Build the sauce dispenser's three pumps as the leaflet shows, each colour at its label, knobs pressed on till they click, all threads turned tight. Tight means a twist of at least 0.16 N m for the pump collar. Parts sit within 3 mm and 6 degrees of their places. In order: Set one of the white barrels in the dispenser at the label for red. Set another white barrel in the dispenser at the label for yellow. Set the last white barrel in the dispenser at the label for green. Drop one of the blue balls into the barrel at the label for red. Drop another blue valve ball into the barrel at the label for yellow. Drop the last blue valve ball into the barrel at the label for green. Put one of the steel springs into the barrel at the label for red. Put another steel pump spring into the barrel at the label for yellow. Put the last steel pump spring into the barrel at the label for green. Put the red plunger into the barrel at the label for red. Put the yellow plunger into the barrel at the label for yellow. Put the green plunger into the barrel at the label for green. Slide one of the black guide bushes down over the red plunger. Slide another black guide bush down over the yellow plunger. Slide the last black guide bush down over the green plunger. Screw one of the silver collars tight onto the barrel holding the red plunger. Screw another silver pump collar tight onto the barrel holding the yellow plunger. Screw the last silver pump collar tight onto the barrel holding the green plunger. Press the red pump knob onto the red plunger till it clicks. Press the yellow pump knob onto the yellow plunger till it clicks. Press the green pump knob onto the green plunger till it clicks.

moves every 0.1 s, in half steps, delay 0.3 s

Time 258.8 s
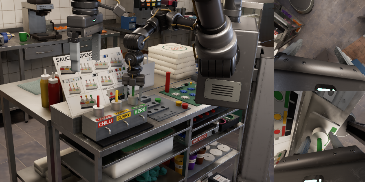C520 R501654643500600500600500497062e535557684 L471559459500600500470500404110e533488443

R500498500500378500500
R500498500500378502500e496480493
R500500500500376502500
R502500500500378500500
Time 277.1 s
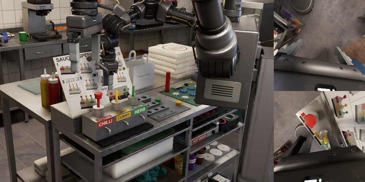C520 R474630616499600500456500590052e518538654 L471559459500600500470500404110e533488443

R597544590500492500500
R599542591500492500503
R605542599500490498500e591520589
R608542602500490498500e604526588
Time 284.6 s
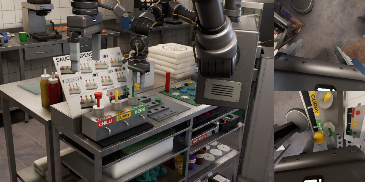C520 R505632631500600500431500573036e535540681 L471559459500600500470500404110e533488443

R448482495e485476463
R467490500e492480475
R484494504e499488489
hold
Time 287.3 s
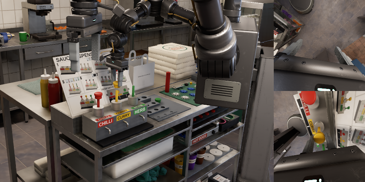C520 R482628624500600500431500573036e524535663 L471559460500600500470500404110e533488443

hold
hold
R500498500
hold
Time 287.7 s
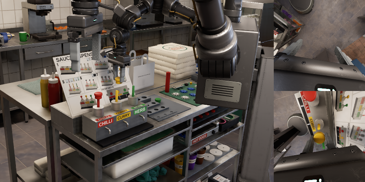C520 R484624626500600500431500573036e525533665 L471559459500600500470500404110e533488443

hold
hold
R493518494
R488536489
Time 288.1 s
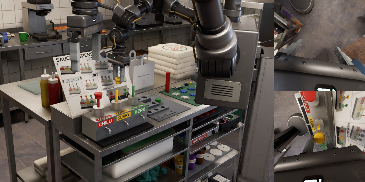C520 R483624626500600500431500573036e525533665 L471559459500600500470500404110e533488443

R488546489
R491540494
R497534497
R500526498
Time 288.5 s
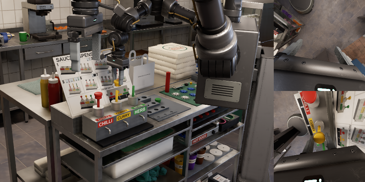C520 R482629624500600500431500573036e524535664 L471559459500600500470500404110e533488443

R502516500
hold
R500500500
R500498500502500500500
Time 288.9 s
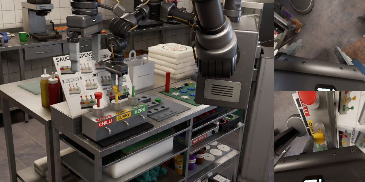C520 R481635623500600500431500573036e522540662 L471559459500600500470500404110e533488443

hold
hold
R500508500
R500514500
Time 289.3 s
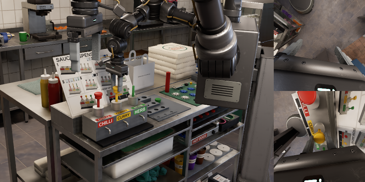C520 R481635624500600500431500573036e522540662 L471559459500600500470500404110e533488443

R500518500
R500518500
R500524502
R500528502
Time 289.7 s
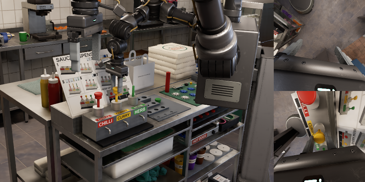C520 R481636623499600500431499572036e521541662 L471559459500600500470500404110e533488443

R500530502
hold
hold
hold
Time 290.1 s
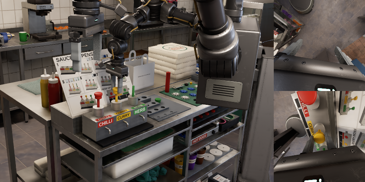C520 R481637623499600501431499573036e521541662 L472559459500600500470500404110e533488443

R501514504
R501502504499500498516
R500500502
R500500502
hold
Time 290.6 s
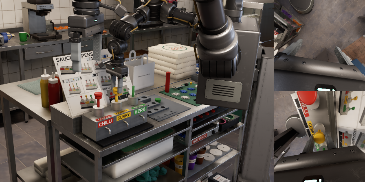C520 R481637623499600501431499572036e521541662 L471559459500600500470500404110e533488443

R502494499
R502482499
R503468503e508470500
R521460522
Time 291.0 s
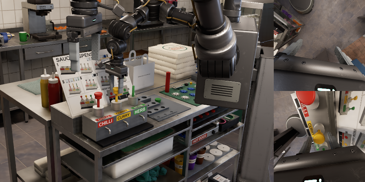C520 R481637624500600500431500573052e521541662 L471559459500600500470500404110e533488443

R545462542
R569492561
R583526570
R593552583
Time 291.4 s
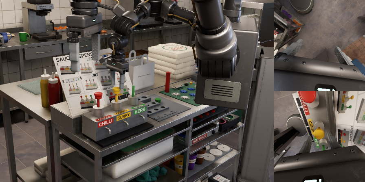C520 R483631626500600500431500573052e523537663 L470559459500600500470500404110e533488443

R596558592
R593558596
R588558601e586536584
R578556598e587538573
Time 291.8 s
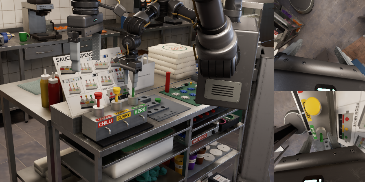C520 R500636640499600500431499573052e534538679 L471559459500600500470500404110e533488443

R571554596500500500503e592552569
R563554602e599560564
R558554612
R551552618e600548546
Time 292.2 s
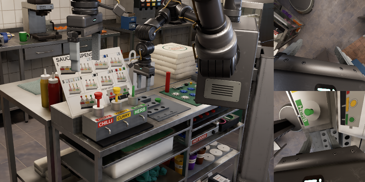C520 R516647659500600500431500572052e550545695 L471559459500600500470500404110e533488443

R548550621e594540536
R548550630e588534528
R547550633e577536521
R540550621e559536513
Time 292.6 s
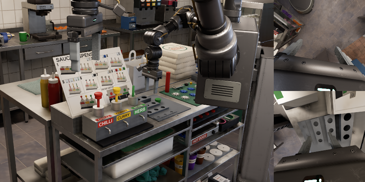C520 R527657681500600500431500573055e570556707 L471559460500600500471500404110e533488443

R530552600
R522550576
R515542553
R510532527
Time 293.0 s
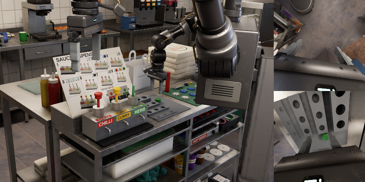C520 R536667705500600499431500573055e585563711 L471559459500600500471500404110e533488443

R503522511
R500512500
hold
hold
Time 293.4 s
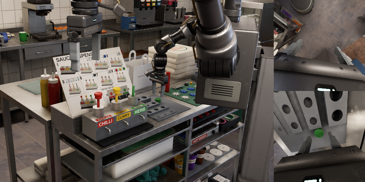C520 R539675715500600500431500573055e587567711 L471559459500600500470500404110e533488443

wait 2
R502512499
R504526499
R504534499
R502532500
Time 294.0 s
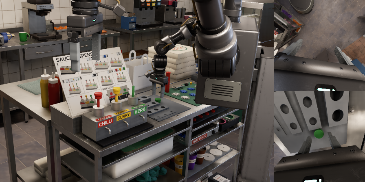C520 R539676715500600500431500573055e587568711 L471559459500600500470500404110e533488443

R500526500
R500518500
R500510500
hold
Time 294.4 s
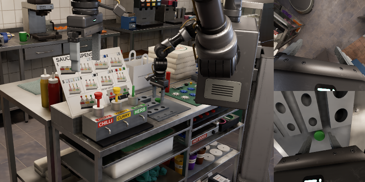C520 R539682715500600500431500573055e585571711 L471559459500600500470500404110e533488443

R500500498
R500498498500500500476
hold
hold
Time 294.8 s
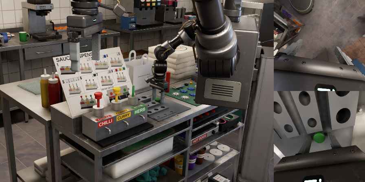C520 R539684715500600500431500573055e584572710 L471559459500600500470500404110e533488443

hold
hold
hold
R500500500500500500492
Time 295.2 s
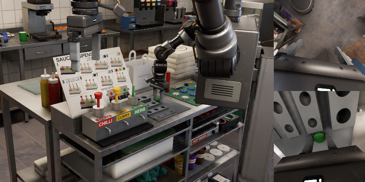C520 R539684714500600500431500573037e584572710 L471559459500600500470500404110e533488443

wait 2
R500484500
R499464498500500500504
R490436483
R481418462
R467414434
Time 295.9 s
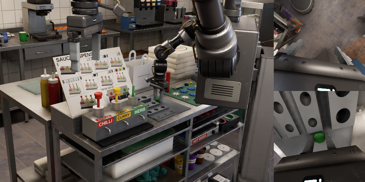C520 R539682714500600500431500573036e585572710 L471559459500600500470500404110e533488443

R458418413
R449424400e449464491 Le502500500
R444426395
R444428393
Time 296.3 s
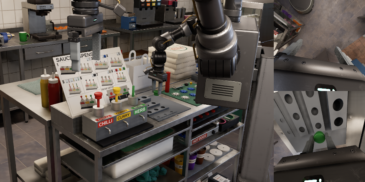C520 R535667706499600500431499573036e587566711 L471559460500600500470500404110e533488443

R448432396
R450430397
R449428399e415442460
R446424394e411430451
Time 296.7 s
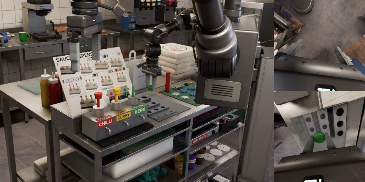C520 R524653686499600500431499573036e576559709 L471559459500600500471500404110e533488443

R446424396e410416438
R448430396e419428436
R451434407e431436437
R465450425
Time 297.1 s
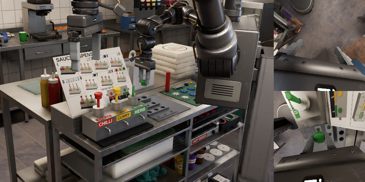C520 R514639666499600500431499573036e560549702 L471559460500600500470500404110e533488443

R472460446
R482474465
R488484481
R496494491
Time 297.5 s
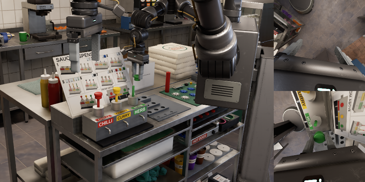C520 R505627648500600500431500573036e546536690 L471559459500600500470500404110e533488443

hold
hold
R500500500
hold
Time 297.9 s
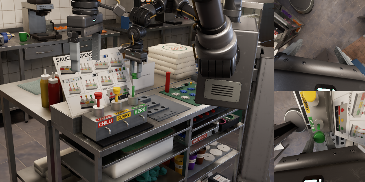C520 R503624645500600500431500573036e543534686 L471559459500600500470500404110e533488443

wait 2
R493518494
R488536489
R488544489
R491540494500500500500
R497534497
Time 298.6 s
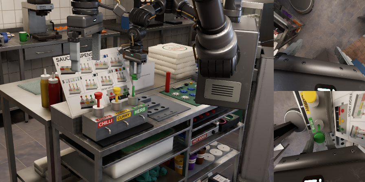C520 R503626644500600500431500573036e542535686 L471559459500600500470500404110e533488443

R500526498
R500514500
R502506500
hold
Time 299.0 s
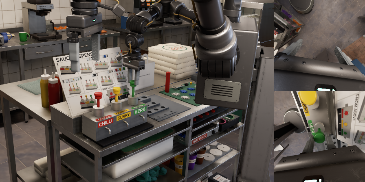C520 R501634643500600500431500572036e538540684 L471559459500600500470500404110e533488443

hold
hold
R500506500
R500514500
R500518500
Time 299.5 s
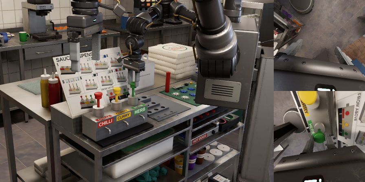C520 R501635643500600500431500573036e538542685 L471559459500600500470500404110e533488443

R500520500
R500526500
R500530502
hold
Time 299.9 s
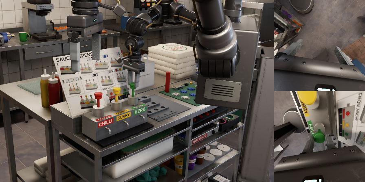C520 R501636642500600500431500573036e538542684 L471559459500600500470500404110e533488443

R501528504
hold
hold
R501514502
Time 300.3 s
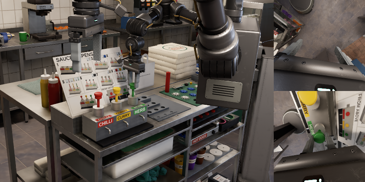C520 R501636642499600500431499573036e537543684 L472559459500600500470500404110e533488443

R501502502499500498516
R501500504
hold
R502498500
R503494497
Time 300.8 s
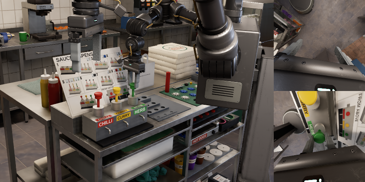C520 R501637642499600500431499573037e538543684 L471559459500600500470500404110e533488443

R501482496
R502466500500500500506
R508444508
R523430514500500500533e534444511
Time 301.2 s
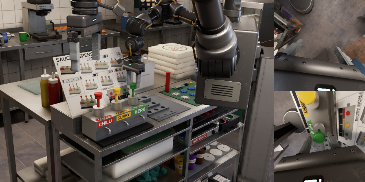C520 R501636643500600500431500573052e538543685 L471559459500600500471500404110e533488443

R542426523e550428515
R557434529500500500532e561430520
R561448530e563456528
R553464526500500498509
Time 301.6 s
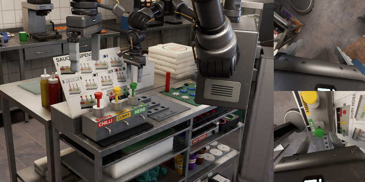C520 R503627644500600500431500573072e542536686 L470559459500600500470500404110e533488443

R538482522
R525494517
R515500508
hold
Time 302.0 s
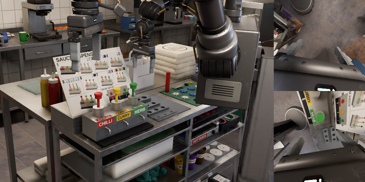C520 R514616649499600500431500573110e553526691 L471559459500600500470500404110e533488443

hold
hold
hold
hold
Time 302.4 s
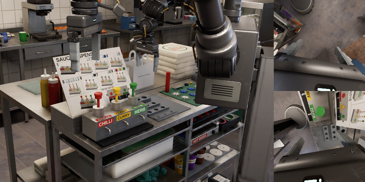C520 R517615651500600500431500573110e557526693 L471559460500600500470500404110e533488443

hold
hold
R500500500
hold
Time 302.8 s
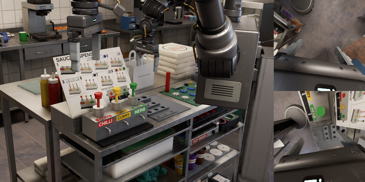C520 R517615651500600500431500573110e557526693 L471559459500600500470500404110e533488443

hold
hold
hold
hold
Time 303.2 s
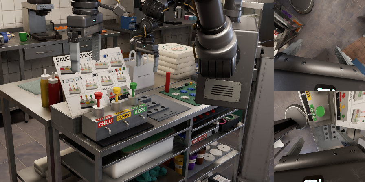C520 R517615651500600500431500573110e557526693 L471559459500600500470500404110e533488443

hold
hold
hold
hold
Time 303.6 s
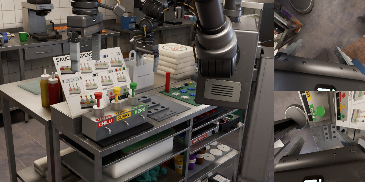C520 R517615651500600500431500573110e557526693 L471559459500600500470500404110e533488443

done
